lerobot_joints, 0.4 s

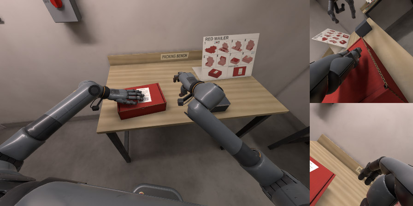R joints 22 34 -38 125 4 -61 41, 580 -48 181, 44 17 -88, 82 33 47, 61, tips 16 8 124, 27 86 125, 6 86 125, -13 41 67. L joints 8 57 -14 114 86 -56 -43, 529 229 54, 16 -16 -97, -42 88 -21, 27, tips 58 -103 74, 33 -140 99, 6 -152 102, -22 -144 97. Torso joints 632. Base. Head 8 50. Camera 128 11 583, 64 9 -77, 14 -99 0
{"right_j1.pos": 21.6, "right_j2.pos": 34.4, "right_j3.pos": -37.7, "right_j4.pos": 124.6, "right_j5.pos": 4.1, "right_j6.pos": -60.5, "right_j7.pos": 40.9, "right_grip.pos": 64, "right_thumb_x.pos": 16.3, "right_thumb_y.pos": 8.1, "right_thumb_z.pos": 123.7, "right_index_x.pos": 27.1, "right_index_y.pos": 86.0, "right_index_z.pos": 124.8, "right_middle_x.pos": 5.6, "right_middle_y.pos": 86.1, "right_middle_z.pos": 124.8, "right_ring_x.pos": -13.1, "right_ring_y.pos": 40.6, "right_ring_z.pos": 67.0, "left_j1.pos": 7.5, "left_j2.pos": 57.3, "left_j3.pos": -14.0, "left_j4.pos": 113.8, "left_j5.pos": 85.5, "left_j6.pos": -56.1, "left_j7.pos": -42.7, "left_grip.pos": 28, "left_thumb_x.pos": 57.9, "left_thumb_y.pos": -103.1, "left_thumb_z.pos": 73.8, "left_index_x.pos": 33.0, "left_index_y.pos": -140.3, "left_index_z.pos": 98.7, "left_middle_x.pos": 5.6, "left_middle_y.pos": -152.3, "left_middle_z.pos": 101.8, "left_ring_x.pos": -21.9, "left_ring_y.pos": -144.3, "left_ring_z.pos": 97.0, "t1.pos": 632.3, "forward.pos": 0.0, "left.pos": 0.0, "turn_left.pos": 0.0, "pan.pos": 8.0, "tilt.pos": 49.9}

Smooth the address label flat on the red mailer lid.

{"right_j1.pos": 21.8, "right_j2.pos": 34.4, "right_j3.pos": -37.7, "right_j4.pos": 124.3, "right_j5.pos": 4.2, "right_j6.pos": -60.4, "right_j7.pos": 40.9, "right_grip.pos": 67, "right_thumb_x.pos": 16.4, "right_thumb_y.pos": 6.1, "right_thumb_z.pos": 123.6, "right_index_x.pos": 27.3, "right_index_y.pos": 87.4, "right_index_z.pos": 124.7, "right_middle_x.pos": 5.6, "right_middle_y.pos": 87.8, "right_middle_z.pos": 124.8, "right_ring_x.pos": -13.2, "right_ring_y.pos": 40.6, "right_ring_z.pos": 67.1, "left_j1.pos": 2.9, "left_j2.pos": 57.4, "left_j3.pos": -14.8, "left_j4.pos": 117.7, "left_j5.pos": 82.4, "left_j6.pos": -53.4, "left_j7.pos": -41.6, "left_grip.pos": 29, "left_thumb_x.pos": 58.0, "left_thumb_y.pos": -103.1, "left_thumb_z.pos": 73.8, "left_index_x.pos": 33.0, "left_index_y.pos": -142.3, "left_index_z.pos": 96.7, "left_middle_x.pos": 5.6, "left_middle_y.pos": -153.3, "left_middle_z.pos": 101.8, "left_ring_x.pos": -21.7, "left_ring_y.pos": -143.7, "left_ring_z.pos": 97.7, "t1.pos": 632.4, "forward.pos": 0.0, "left.pos": 0.0, "turn_left.pos": 0.0, "pan.pos": 8.0, "tilt.pos": 49.9}
